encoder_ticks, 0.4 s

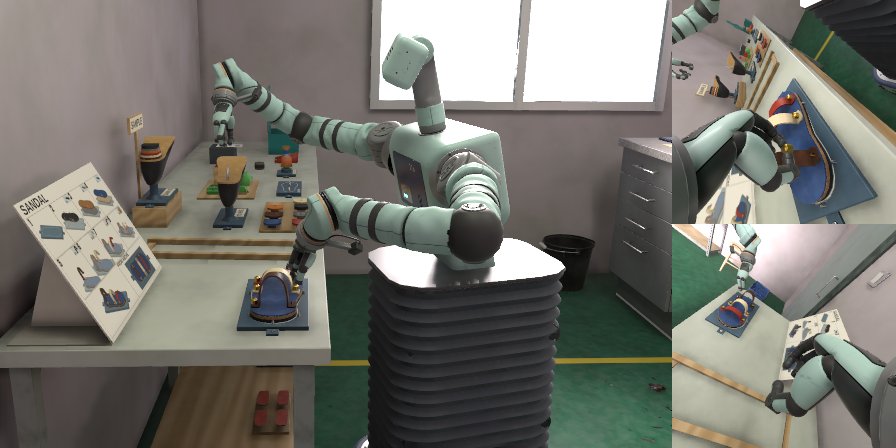R joints 77 74 -26 88 149 -113 15, 526 -274 278, -9 4 -99, 46 89 0, 12, tips 15 22 90, 15 57 92, 5 37 62. L joints 51 83 -39 129 108 -56 -28, 447 193 76, 34 0 -94, 0 100 0, 3, tips 15 -28 90, 15 -49 91, 6 -37 57. Torso joints 165. Base. Camera 685 1435 548, -24 -93 -27, -97 25 1
2928,2893,1752,3054,3739,767,2216,12,15,22,90,15,57,92,5,37,62,2627,2996,1599,3513,3274,1416,1729,3,15,-28,90,15,-49,91,6,-37,57,165,0,0,2048

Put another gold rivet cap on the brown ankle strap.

2928,2894,1753,3055,3740,767,2217,12,15,22,90,15,57,91,5,37,62,2618,2928,1590,3421,3394,1345,1501,0,15,-29,89,15,-47,90,5,-37,58,165,0,0,2048
